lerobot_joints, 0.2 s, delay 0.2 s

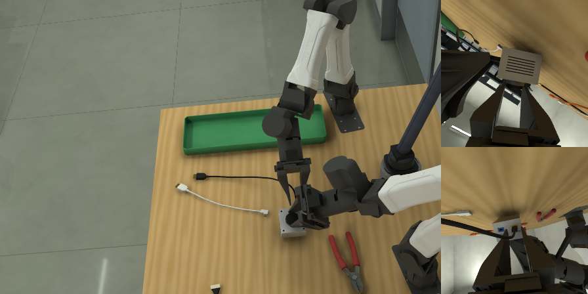R joints 49 6 128 -1 63 -22, 283 48 54, 10 79 -60, -99 12 0, 26. L joints 46 -30 163 -15 114 39, 302 111 64, 85 -30 -44, 11 91 -40, 32. Camera 481 1106 1293, -3 -72 -69, -98 16 -13
{"right_j1.pos": 48.8, "right_j2.pos": 5.5, "right_j3.pos": 128.3, "right_j4.pos": -1.4, "right_j5.pos": 63.3, "right_j6.pos": -22.3, "right_grip.pos": 35, "left_j1.pos": 46.3, "left_j2.pos": -29.7, "left_j3.pos": 163.2, "left_j4.pos": -14.9, "left_j5.pos": 114.2, "left_j6.pos": 39.1, "left_grip.pos": 43}

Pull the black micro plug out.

{"right_j1.pos": 49.5, "right_j2.pos": 7.3, "right_j3.pos": 128.3, "right_j4.pos": -3.8, "right_j5.pos": 64.0, "right_j6.pos": -21.9, "right_grip.pos": 35, "left_j1.pos": 46.3, "left_j2.pos": -29.7, "left_j3.pos": 163.2, "left_j4.pos": -14.9, "left_j5.pos": 114.2, "left_j6.pos": 39.1, "left_grip.pos": 30}
